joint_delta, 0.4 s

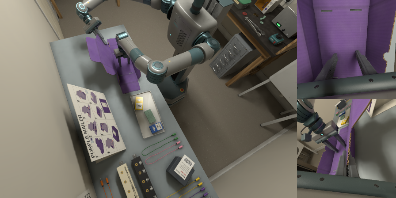R joints 82 56 -82 82 -34 77 -39, 613 -240 122, -16 86 -48, 77 -19 -61, 3. L joints 96 6 -99 97 -85 81 -6, 533 -85 15, 0 0 -100, -99 10 0, 60. Torso joints 588. Base. Camera 815 545 960, -28 -27 -92, -85 52 11

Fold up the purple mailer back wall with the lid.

R514457499414492541461497 L487497488498483488505499 T501 B500500500
